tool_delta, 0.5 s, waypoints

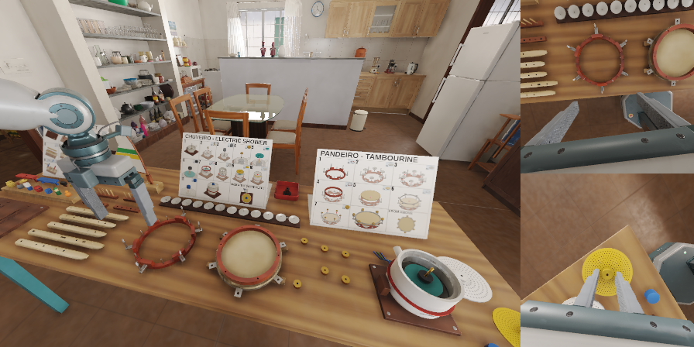R 652 558 163, 0 100 -1, -82 0 -57, 36. L -338 348 332, 0 100 0, 99 0 -15, 128. Base. Camera 585, 0 55 83, 100 0 0

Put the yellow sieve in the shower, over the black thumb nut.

R499500509500500500464 L500500500500500500500 B500500500
